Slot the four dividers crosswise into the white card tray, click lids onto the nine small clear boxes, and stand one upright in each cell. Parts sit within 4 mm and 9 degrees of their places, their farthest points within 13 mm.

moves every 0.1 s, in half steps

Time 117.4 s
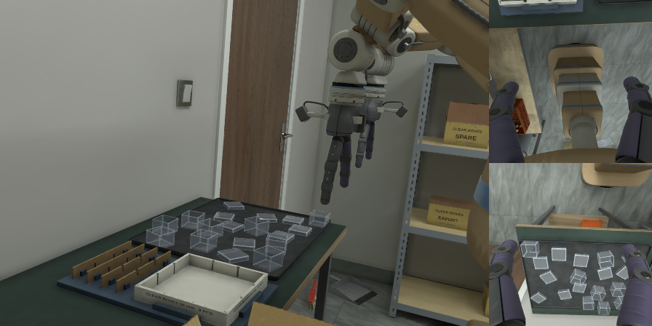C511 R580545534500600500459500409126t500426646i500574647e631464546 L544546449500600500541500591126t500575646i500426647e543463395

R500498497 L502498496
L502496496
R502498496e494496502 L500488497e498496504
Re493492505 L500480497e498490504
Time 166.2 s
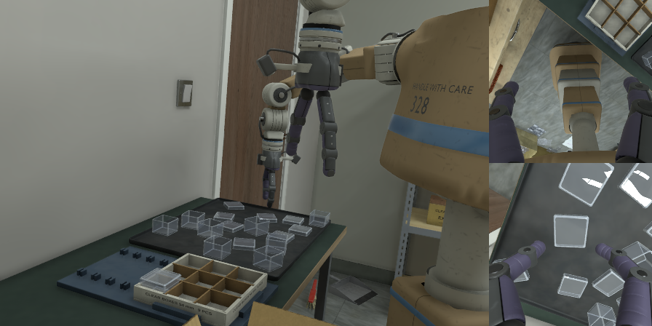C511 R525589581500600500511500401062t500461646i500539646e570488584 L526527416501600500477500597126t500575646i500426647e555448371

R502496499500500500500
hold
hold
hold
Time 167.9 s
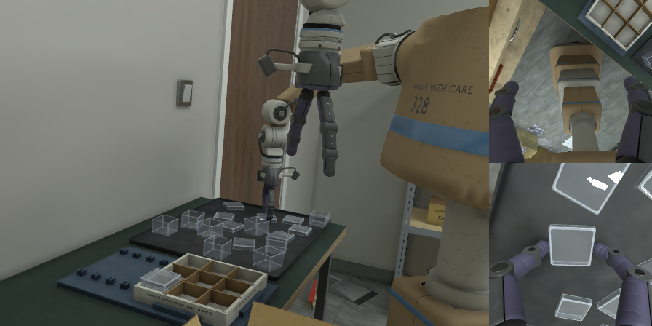C511 R526601581500600500510500400053t500466646i500535646e564491582 L526527416501600500477500597126t500575646i500426647e555448372

R502462499t500505499i500492499
R500444493500496500500t500505499
R498436484500490500500
R492456461500478500500
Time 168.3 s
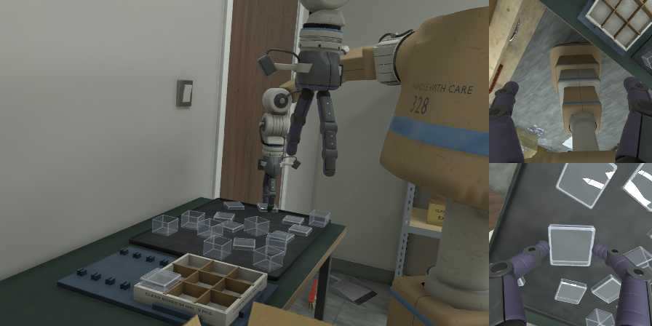C511 R525591579500600500513500401051t500467646i500534646e569488583 L526527416501600500477500597126t500575646i500426647e555448371

R485480437500464500500
R477494419500452500500
R476500414500448500500
R478500413499448498500
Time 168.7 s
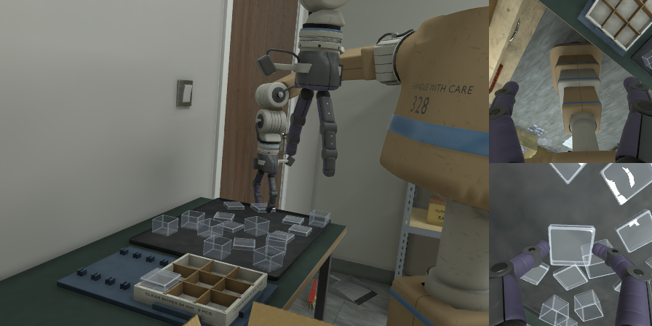C511 R521589564500600500545501410051t500467646i500534646e562489581 L526527416501600500477500597126t500575646i500426647e555448372

R480498421499452498500e442506477
R487498443500464500500e456500482
R492498464500478500500
R497498482
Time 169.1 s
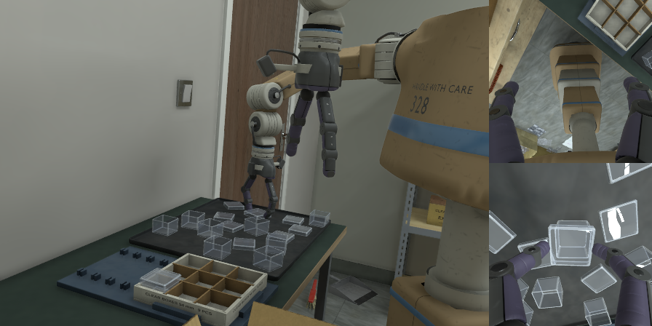C511 R517589551500600500568500426051t500467646i500534646e553490578 L526528416501600500477500597126t500575646i500426647e555448372

hold
R503496498498500501500
hold
hold
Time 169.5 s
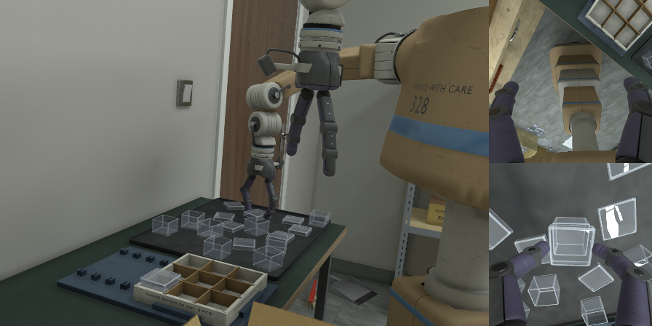C511 R517589550500600500568500427051t500467646i500534646e553490577 L526527416501600500477500597126t500575646i500426647e555448372

R503498500
hold
hold
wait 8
R502506499502500499500t500510498i500485497
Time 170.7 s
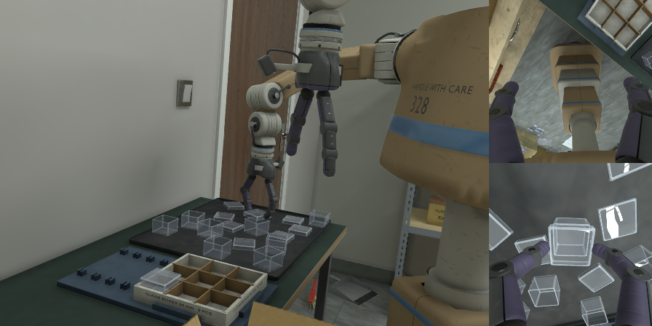C511 R517590550500600499568500427051t500467646i500534646e553490577 L526527416501600500477500597126t500575646i500426647e555448372

R502516499503500498500t500518495i500474493
R502520499t500523493i500467489
R502520499
R503520500t500523493i500467489
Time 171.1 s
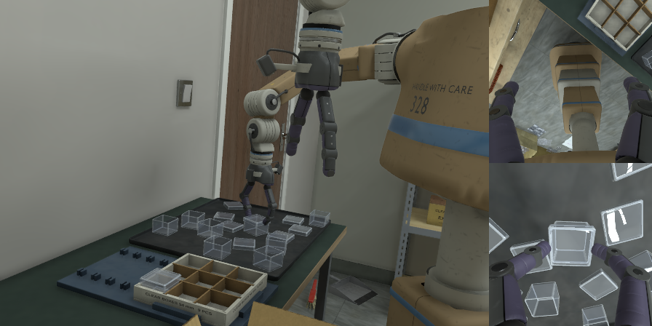C511 R517594550501600501568500427048t500468645i500533646e550492576 L526527416501600500477500597126t500575646i500426647e555448372

R503516500
R504514499t500522494
R504510499
R503494500
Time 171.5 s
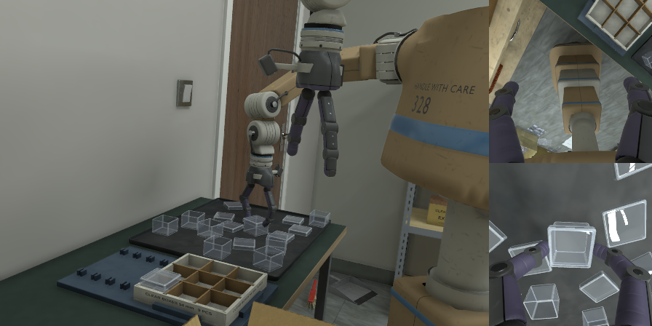C511 R517595550501600501568500427048t500468645i500533645e550492576 L526527416500600500477500597126t500575646i500426647e555448372

R503476500
R503448498
R504426495
R505434497
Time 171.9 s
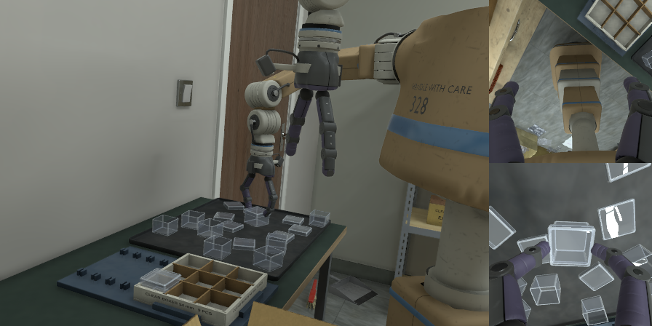C511 R517586551501600501568500427048t500468645i500532646e553489578 L526527416501600500477500597126t500575646i500426647e555448372

R502454499
R500478500
hold
hold
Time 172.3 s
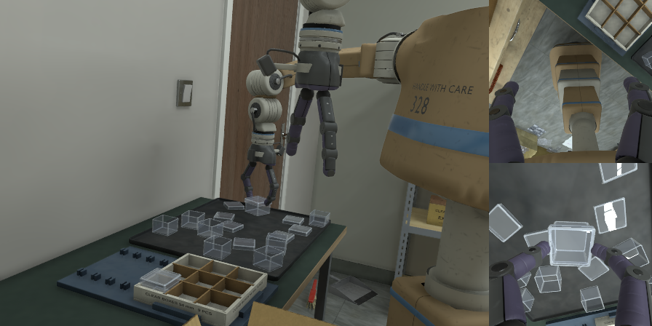C511 R517580551501600501568500427048t500468645i500532646e555488578 L526527416501600500477500597126t500575646i500426647e555448372

hold
R499490481500498500500
R494484457500496500500
R487488426500494500500
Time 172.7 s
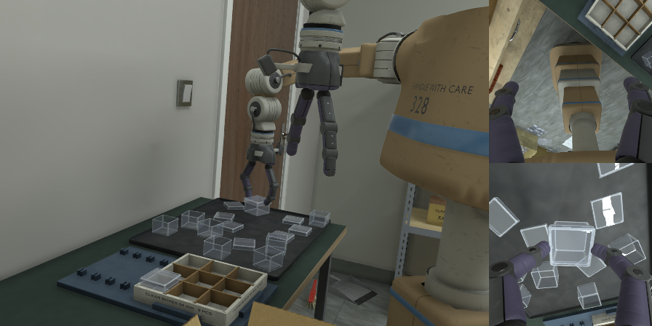C511 R516579547501600501569500428048t500468645i500532646e552488577 L526527416500600500477500597126t500575646i500426647e555448372

R484494401500490500500
R482498388500488500500e416496440
R485498388500490500500e415488428
R483496387498490501500e418486419
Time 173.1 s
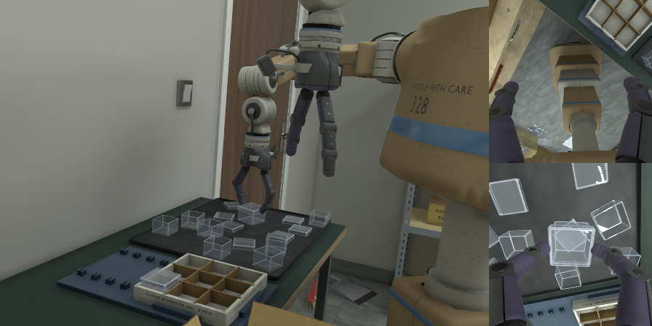C511 R511579524501600501575500433048t500468645i500532646e535487565 L526527416501600500477500597126t500575646i500426647e555448372

R485496386498490501500
R483498387500490500500e432496404
R483498387500488500500e438490395
R483496390498488501500e453490399
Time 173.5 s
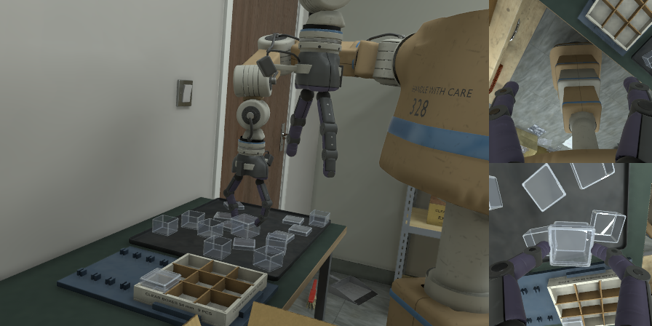C511 R507579500501600502580500440048t500468645i500532646e520485544 L526528416501600500477500597126t500575646i500426647e556448372

R482496385498488501500
R486500387500490500500
R485498386498490501500
R483496390498490501500
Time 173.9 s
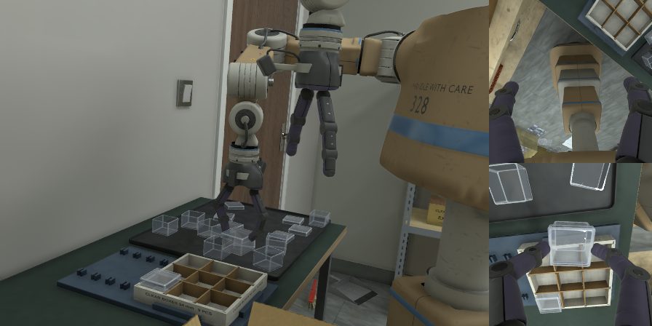C511 R503580476501600502584500446048t500468645i500532646e513486520 L526527416501600500477500597126t500575646i500426647e555448372

R483496390498488501500
R485498388498488501500
R485498388498490501500
R485498393498490501500
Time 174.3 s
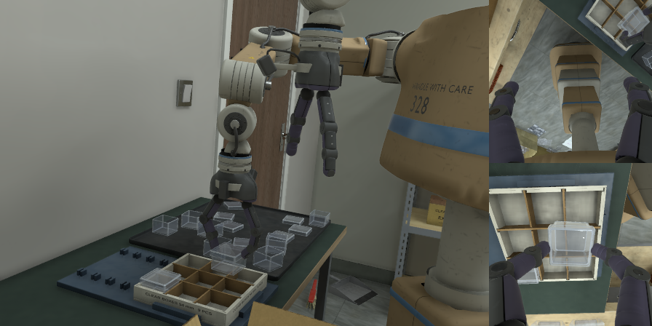C511 R499580452501600501588499453048t500468645i500532646e514487496 L526527416501600500477500597126t500575646i500426647e555448372

R485498400498490501500
R490496426500492503500
R494496453
R496496481
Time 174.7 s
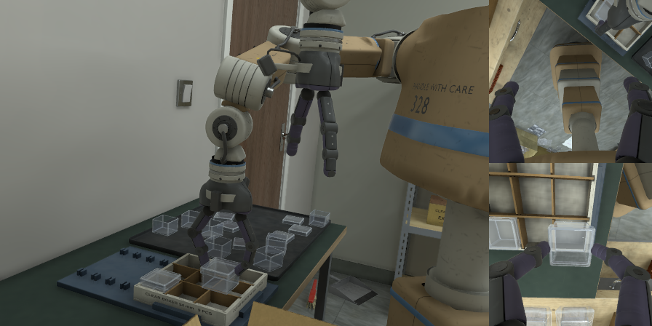C511 R496580435501600501591500459048t500468645i500532646e522489477 L526527416500600500477500597126t500575646i500426647e555448372

hold
hold
R502498503
hold
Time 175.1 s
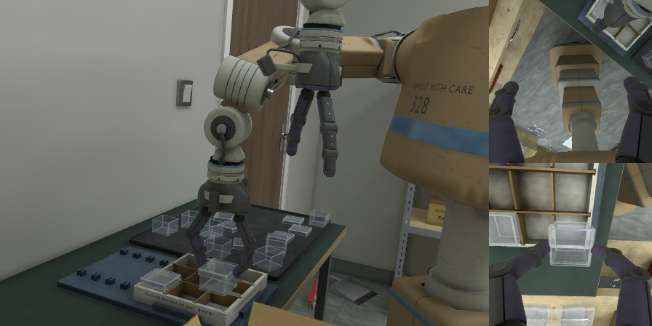C511 R496580434500600501591500458048t500468645i500532646e523489475 L526527416501600500477500597126t500575646i500426647e555448372

hold
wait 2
R503498505
R505498507
hold
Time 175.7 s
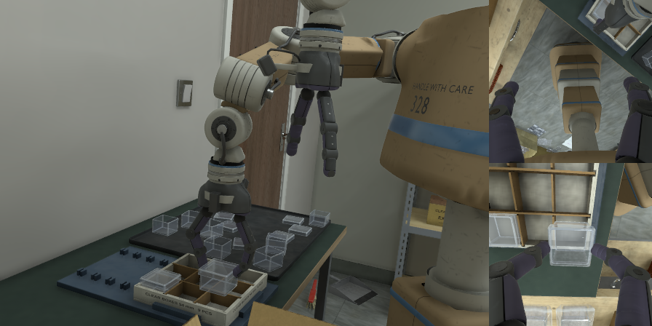C511 R496580435500600501591500458048t500468645i500532646e522489476 L526527416501600500477500597126t500575646i500426647e555448372

hold
hold
R504510502500498500500
R504528502
R503538500
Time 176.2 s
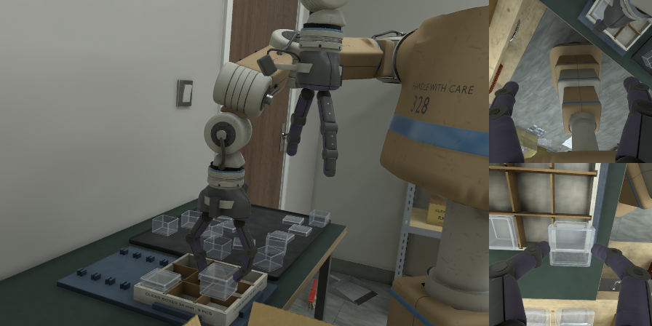C511 R496583435501600501591500459048t500468645i500532646e523491475 L526527416500600500477500597126t500575646i500426647e555448372

R503542500
R504534502
R504524502t500518496i500475494
Rt500506499i500491499
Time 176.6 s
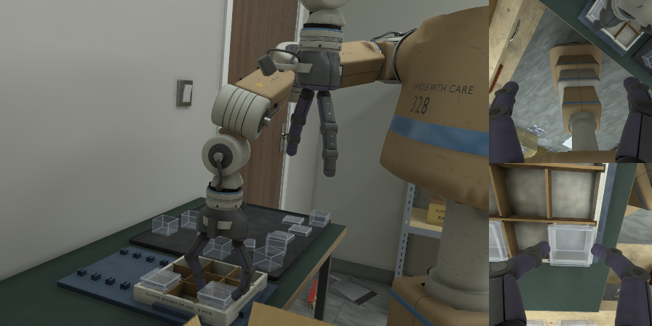C511 R496591435501600501591500459048t500468645i500533646e525497473 L526527416500600500477500597126t500575646i500426647e555448372

R504496502t500499500i500501500
Rt500497500i500502500
R502492503t500495500i500504500
R502478503t500494500i500505500
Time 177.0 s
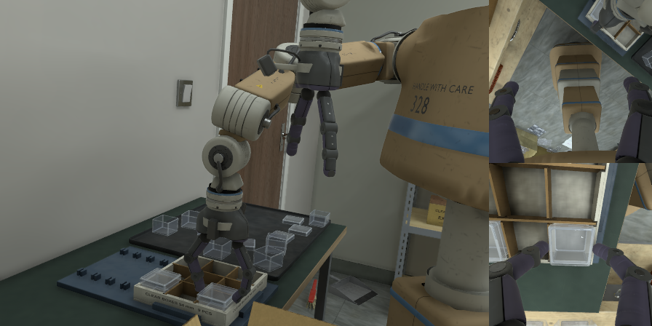C511 R496591435500600501591500459055t500464646i500536646e525497473 L526527416500600500477500597126t500575646i500426647e555448372

R505462507i500504500
R505460528502498499500t500498500
R505468555502494499500
R505482583502490499500e460472585
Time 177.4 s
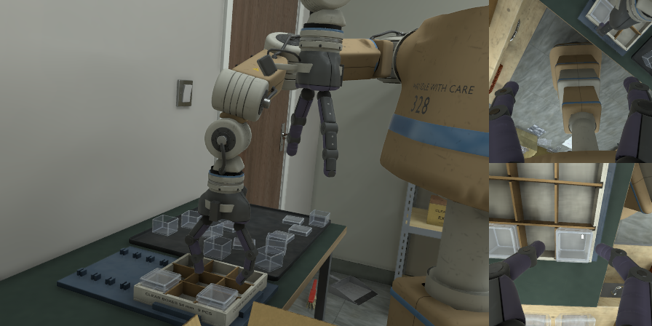C511 R496584440500600502592500461062t500460646i500539646e519491482 L526527416500600500477500597126t500575646i500426647e555448372

R505494600502488499500
R505500607503488498500
R508502607503486498500
R506502609504486499500
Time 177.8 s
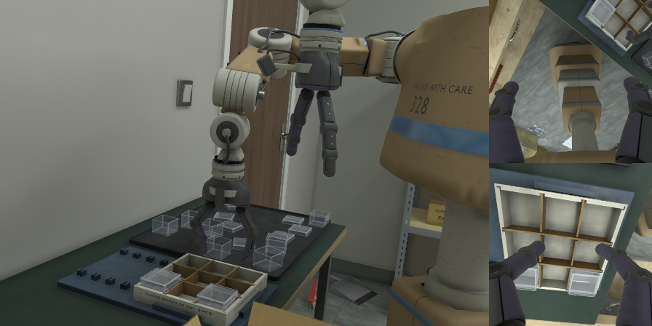C511 R497584462501600503595500470062t500460646i500539646e513487504 L526527416501600500477500597126t500575646i500426647e555448372

R506500609504486499500
R506500606503486498500
R505502607503488498500
R505502604504488499500
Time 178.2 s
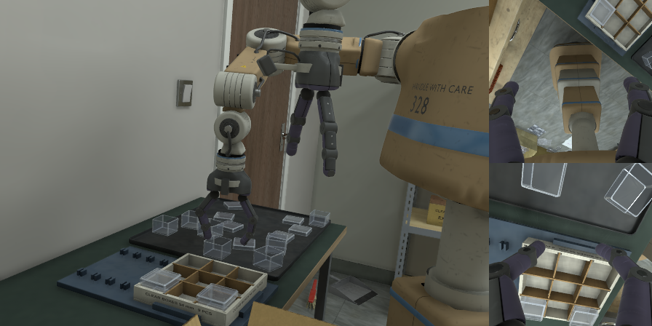C511 R497585486501600505598500480062t500460646i500539646e514486524 L526527416501600500477500597126t500575646i500426647e555448372

R506500606504488499500e516486574
R505500604504486499500
R505500607504486499500
R505500604504488499500e532508573
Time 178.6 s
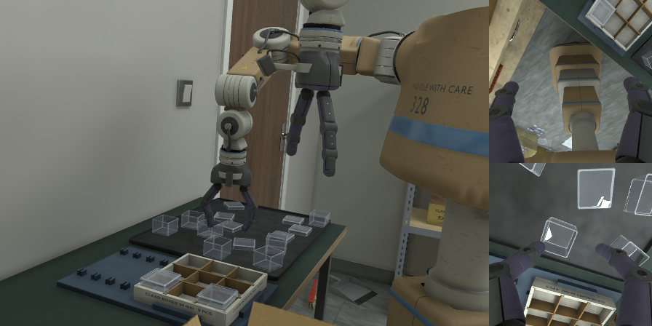C511 R498586509501600508599500490062t500460646i500539646e519484542 L526527416501600500477500597126t500575646i500426647e555448372

R506500606504488499500e536510572
R505502607504486499500e540510567
R506500606503486500500e543512565
R505500604503488500500
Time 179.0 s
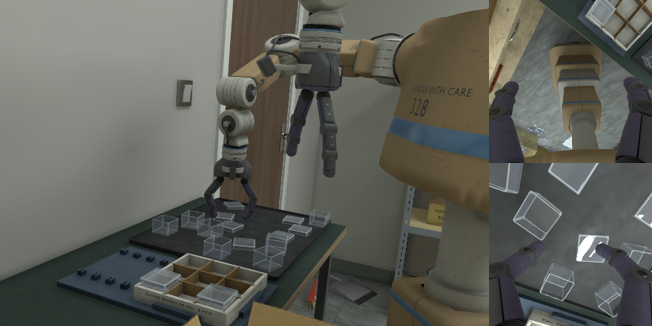C511 R499586533500600510600500500062t500460646i500539646e529486558 L526527416501600500477500597126t500575646i500426647e556448372

R505500607506488501500
R507502603506486501500
R505498604504486502500e543512540
R506498606504488502500
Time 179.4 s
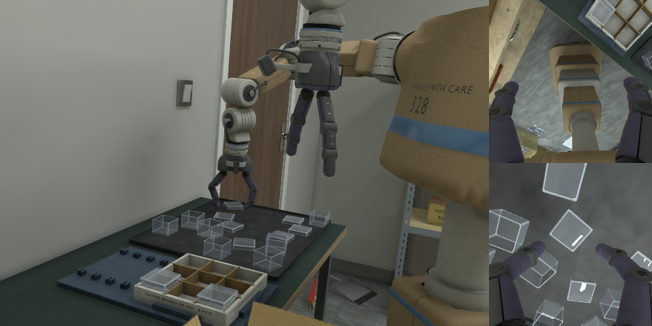C511 R499587556499599512600500509062t500460646i500539646e539487569 L526527416501600500477500597126t500575646i500426647e555448372

R506500606503488500500
R505500604504486502500
R506500606506486501500
R505500604506486501500
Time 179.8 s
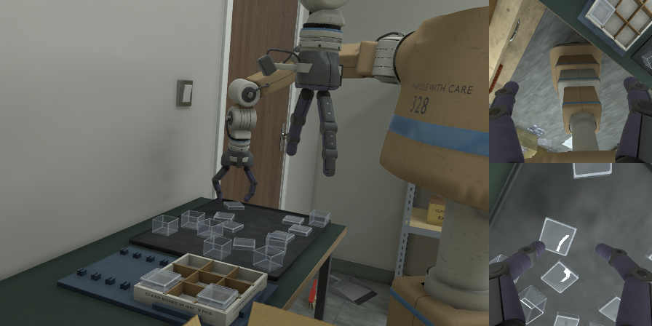C511 R500588580497599514598500519062t500460646i500539646e547488574 L526527416500600500477500597126t500575646i500426647e555448371

R506500606504486502500
R507500600504488502500
R505498590504488502500
R503496567504490502500
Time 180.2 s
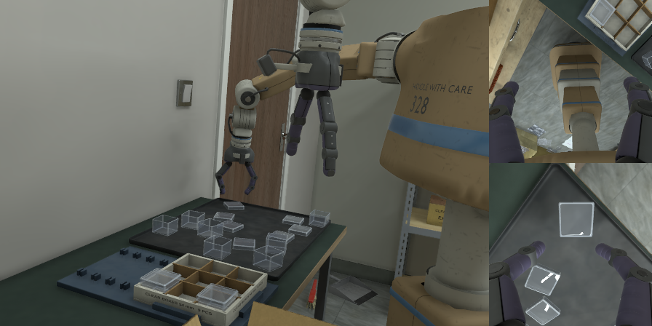C511 R501589602496599515596500528062t500460646i500539646e548490575 L526527416500600500477500597126t500575646i500426647e555448371

R503496542
R504496517503498500500
hold
R503496498
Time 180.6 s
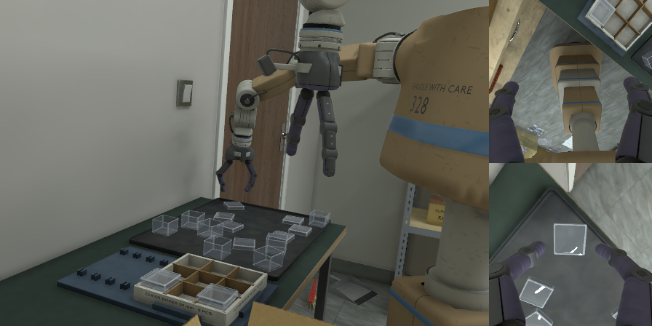C511 R501589608495598516595500530062t500460646i500539646e547491574 L526527416501600500477500597126t500575646i500426647e555448371

hold
hold
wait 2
R504494495
R504494492
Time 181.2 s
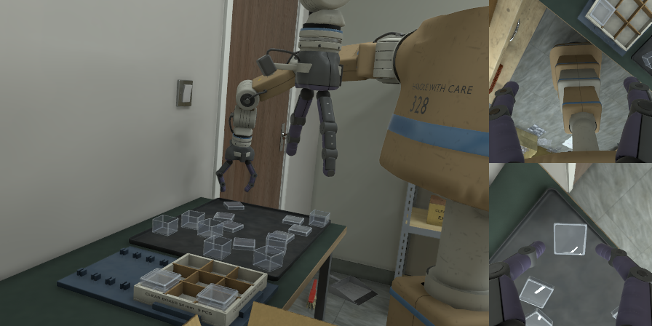C511 R501589607495598517595500530062t500460646i500539646e547491574 L526527416501600500477500597126t500575646i500426647e555448371

hold
R502496496
hold
hold
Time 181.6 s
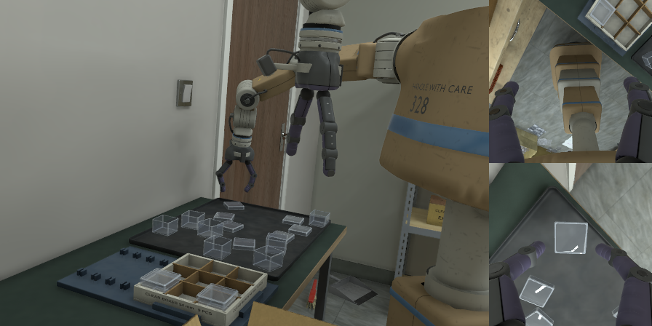C511 R501589607495598517595500530062t500460646i500539646e547491574 L526527416501600500477500597126t500575646i500426647e555448371

R503510498
R502524496
R500536497
R502540499500498500500
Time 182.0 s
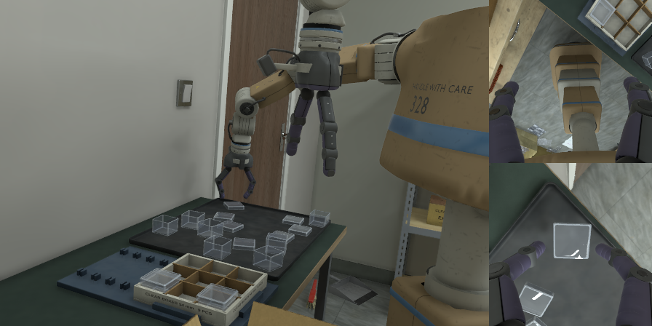C511 R500596607495599517595500530062t500460646i500539646e545494572 L526527416501600500477500597126t500575646i500426647e555448371

R503534498
R503524498t500505500i500495500
R503512498
R503504498t500505500
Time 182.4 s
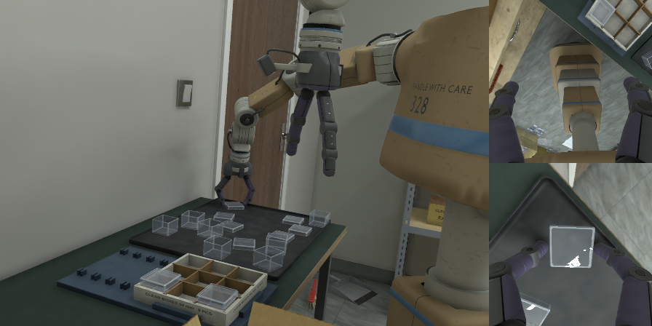C511 R500601607495599516595500531056t500464646i500536646e542498570 L526527416500600500477500597126t500575646i500426647e555448371

Rt500505500i500495500
hold
Rt500505500
R503496498t500502500i500497500
R503480498t500504499i500493499
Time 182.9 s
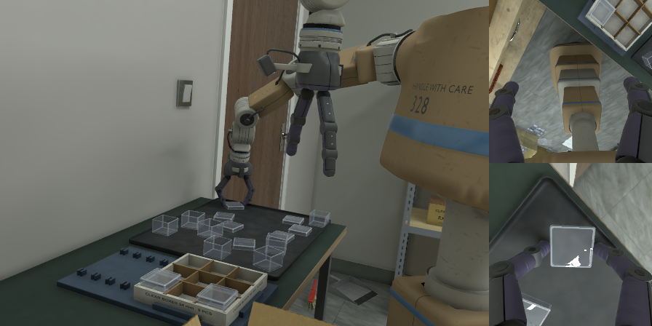C511 R500601607495599516595500531052t500467646i500536646e542498570 L526527416501600500477500597126t500575646i500426647e555448372

R503460498
R503442493t500504499i500492499
R496436483500496500500
R481454459500486500500
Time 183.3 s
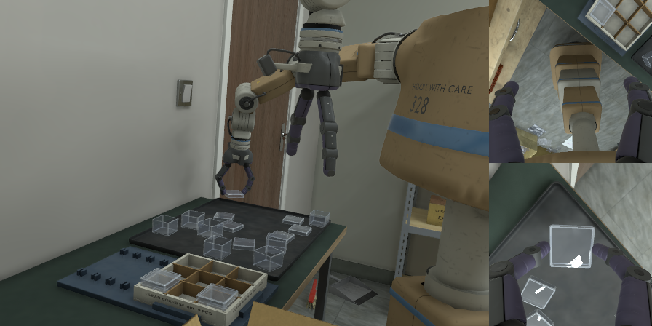C511 R499590605494598516594500534051t500467646i500534646e546492573 L526527416501600500477500597126t500575646i500426647e555448371

R464476435500478500500
R453492420500474500500
R450496413500470500500
R452498411500470500500
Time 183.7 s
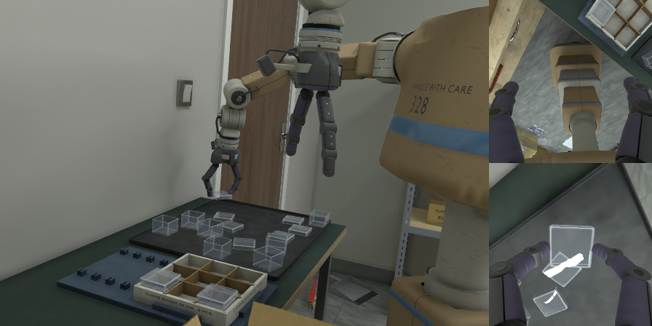C511 R488589587491598515585500552051t500467646i500534646e542490571 L526527416501600500477500597126t500575646i500426647e555448371

R448498409499468498500
R448498409500468500500
R449498411498470501500
R448496409498470501500
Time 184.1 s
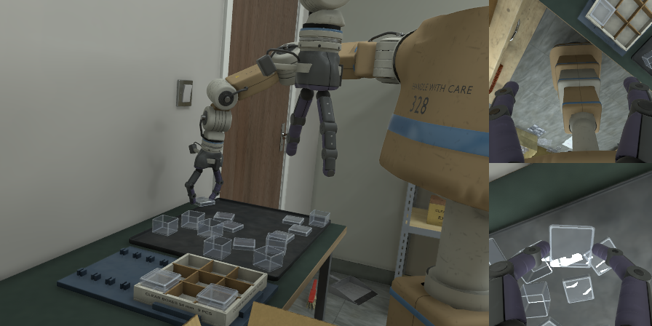C511 R476589568488599512571500571051t500467646i500534646e533490562 L526527416501600500477500597126t500575646i500426647e555448371

R448496409500468500500
R449498411500468500500
R448498412498470501500
R451496417500472503500
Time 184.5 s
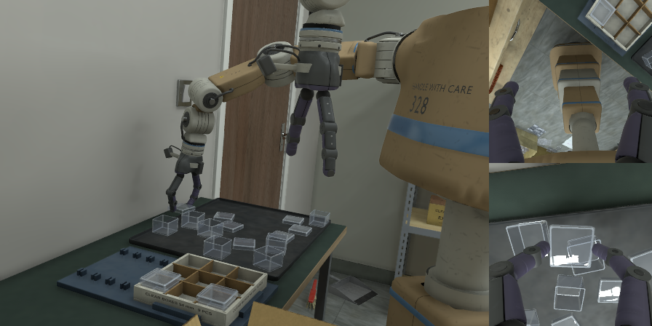C511 R464589549486599509553500585051t500467646i500534646e523491549 L526527416501600500477500597126t500575646i500426647e555448372

R458496424501474502500
R468496442500480500500
R481496462498488501500
R493496483500494503500
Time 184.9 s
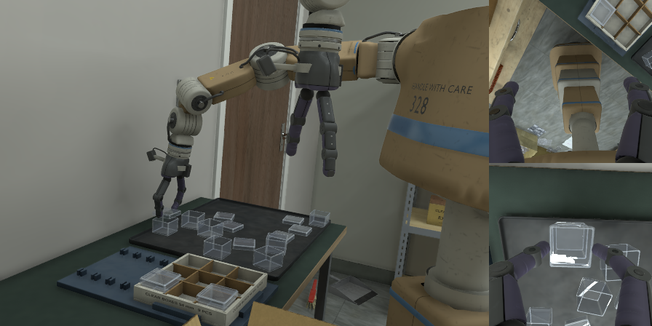C511 R457589538484599507541501591051t500467646i500534646e518493538 L526527416501600500477500597126t500575646i500426647e555448372

hold
hold
R504496499500500500500
hold
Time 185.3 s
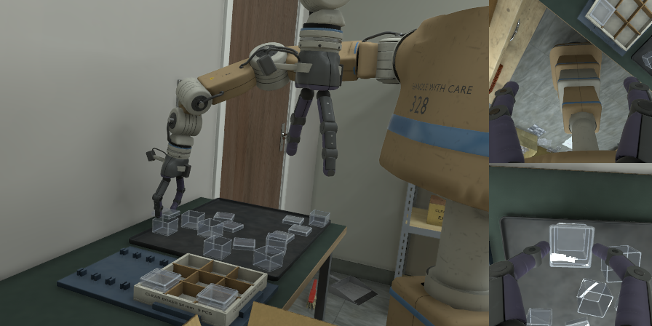C511 R457590538484598507541501591051t500467646i500534646e517493537 L526527416500600500477500597126t500575646i500426647e555448372

hold
hold
R506494498
hold
hold
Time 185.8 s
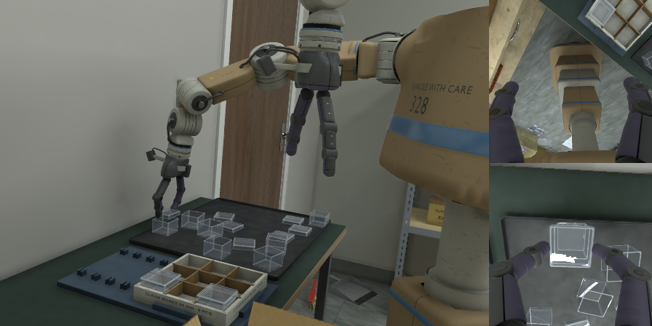C511 R457589538484598507541501591051t500467646i500534646e518493537 L526527416501600500477500597126t500575646i500426647e555448372

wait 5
R506496501
hold
hold
hold
R503502498
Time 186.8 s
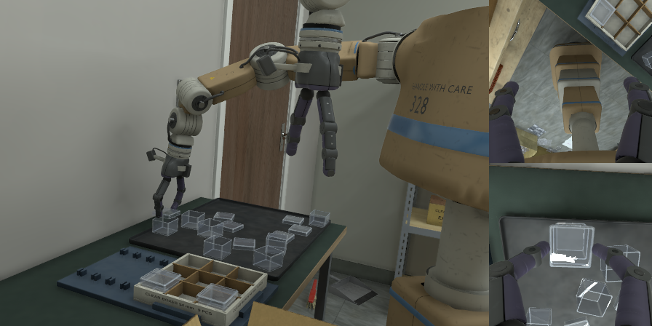C511 R457589539484598507541501591051t500467646i500534646e518493538 L526527416501600500477500597126t500575646i500426647e555448372

R503510498
R504514499
R504514499
R504510499
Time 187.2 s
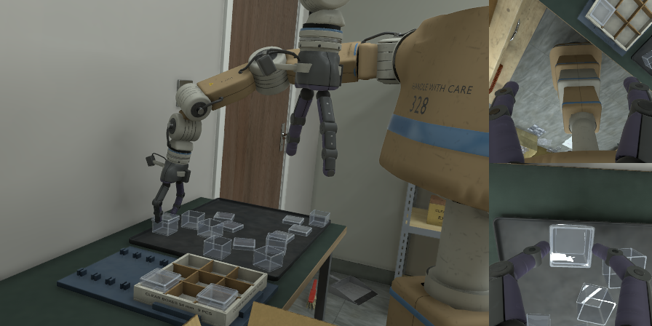C511 R457593539484598507541500591051t500467646i500534646e517496536 L526527416501600500477500597126t500575646i500426647e555448372

R506508498
R505504497
hold
hold
Rt500506499i500490499
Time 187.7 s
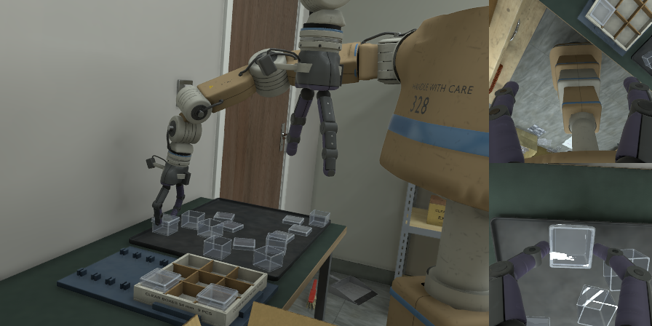C511 R457594539484598507541500591051t500467646i500534646e517497535 L526527416501600500477500597126t500575646i500426647e555448372

Rt500513497i500480496
Rt500521494i500469491
Rt500522494i500467490
Rt500523493i500467489
hold
R506504498
R506510498t500522494
R506514498
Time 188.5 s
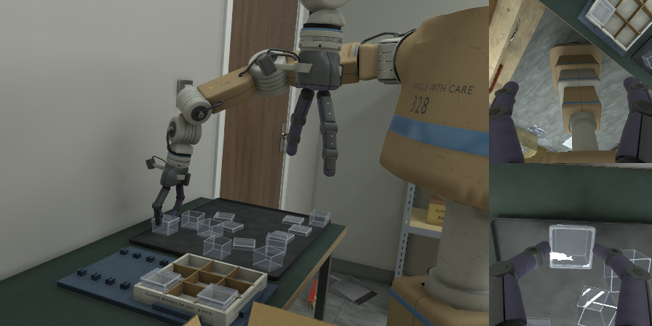C511 R457595539484598507541501591048t500469645i500533646e517498535 L526527416500600500477500597126t500575646i500426647e555448372

R506516498500500497500
R508516497
R508514497
R506498498
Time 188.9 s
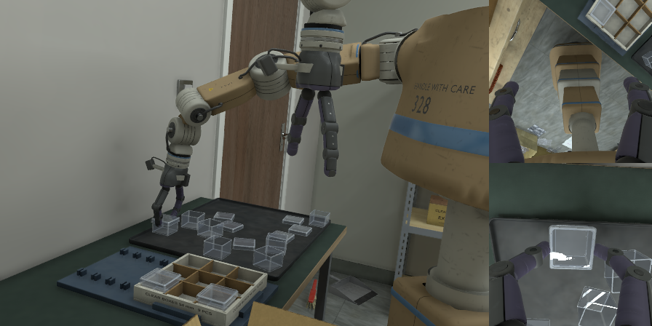C511 R457595538484598507541500591048t500469645i500534645e517499533 L526527416500600500477500597126t500575646i500426647e555448372

R507478500
R506450498
R506424498
R508432497
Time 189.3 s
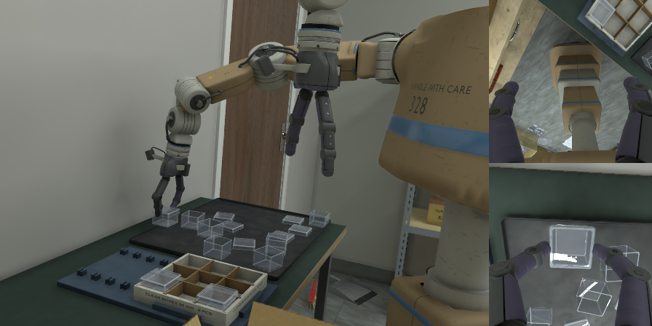C511 R457587539485599507541500591048t500468645i500533645e517492538 L525527416501600500477500597126t500575646i500426647e555448372

R508454497
R506478498
hold
hold
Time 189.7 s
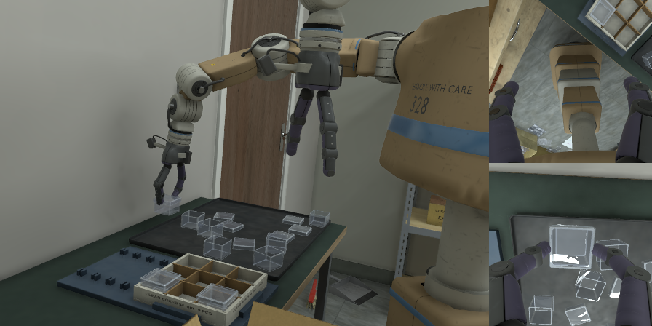C511 R457581538485599507541500591048t500468645i500533645e518488539 L526527416501600500477500597126t500575646i500426647e555448372

hold
R510488483
R515484462
R521488433
